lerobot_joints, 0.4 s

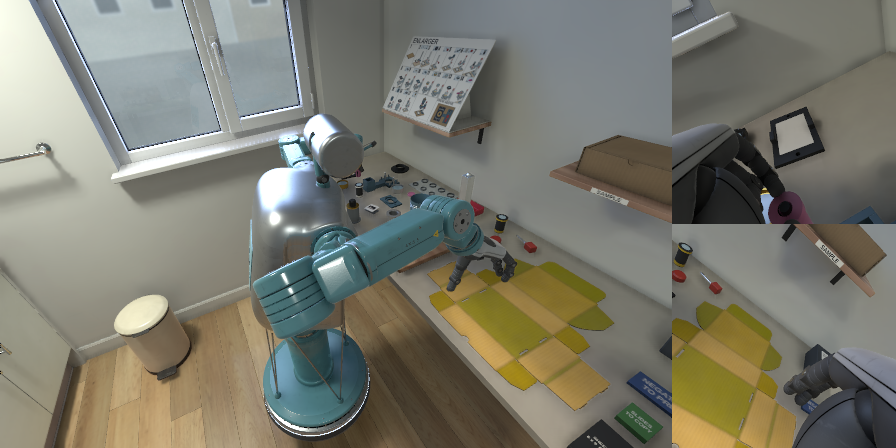R joints 59 132 -19 131 119 -56 23, 382 -385 1042, 0 0 -100, 100 0 0, 96, tips 15 -12 123, 21 106 124, 4 106 125. L joints 102 100 -85 124 52 -101 131, 406 575 874, 29 8 -95, 26 -96 0, 13, tips 17 -27 107, 17 -65 108, 7 -45 63. Torso joints 154. Base. Camera 20 -790 1541, 15 81 -57, 97 -24 -9
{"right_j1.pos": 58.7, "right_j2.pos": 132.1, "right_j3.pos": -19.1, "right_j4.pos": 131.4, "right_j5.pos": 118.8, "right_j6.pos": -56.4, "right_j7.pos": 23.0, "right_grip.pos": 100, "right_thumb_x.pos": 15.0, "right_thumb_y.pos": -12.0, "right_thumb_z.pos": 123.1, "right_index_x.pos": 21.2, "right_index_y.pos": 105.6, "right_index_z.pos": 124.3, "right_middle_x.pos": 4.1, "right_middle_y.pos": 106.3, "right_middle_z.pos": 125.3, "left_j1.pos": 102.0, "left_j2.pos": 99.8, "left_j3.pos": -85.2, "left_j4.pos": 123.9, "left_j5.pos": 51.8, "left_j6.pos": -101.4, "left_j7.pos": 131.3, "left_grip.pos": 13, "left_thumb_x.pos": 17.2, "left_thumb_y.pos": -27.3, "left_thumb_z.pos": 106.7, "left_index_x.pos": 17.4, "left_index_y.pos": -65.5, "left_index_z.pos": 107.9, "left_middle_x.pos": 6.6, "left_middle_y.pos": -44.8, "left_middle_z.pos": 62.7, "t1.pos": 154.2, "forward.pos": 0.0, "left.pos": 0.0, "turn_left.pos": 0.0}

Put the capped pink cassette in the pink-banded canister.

{"right_j1.pos": 58.6, "right_j2.pos": 132.0, "right_j3.pos": -19.3, "right_j4.pos": 131.5, "right_j5.pos": 118.6, "right_j6.pos": -56.2, "right_j7.pos": 23.2, "right_grip.pos": 100, "right_thumb_x.pos": 15.0, "right_thumb_y.pos": -12.0, "right_thumb_z.pos": 123.1, "right_index_x.pos": 21.2, "right_index_y.pos": 105.6, "right_index_z.pos": 124.3, "right_middle_x.pos": 4.0, "right_middle_y.pos": 106.3, "right_middle_z.pos": 125.3, "left_j1.pos": 104.0, "left_j2.pos": 113.2, "left_j3.pos": -87.6, "left_j4.pos": 129.0, "left_j5.pos": 54.3, "left_j6.pos": -107.4, "left_j7.pos": 139.3, "left_grip.pos": 0, "left_thumb_x.pos": 17.3, "left_thumb_y.pos": -33.8, "left_thumb_z.pos": 104.1, "left_index_x.pos": 18.5, "left_index_y.pos": -58.3, "left_index_z.pos": 105.3, "left_middle_x.pos": 6.6, "left_middle_y.pos": -44.8, "left_middle_z.pos": 62.7, "t1.pos": 155.7, "forward.pos": 0.2, "left.pos": 0.1, "turn_left.pos": 0.0}
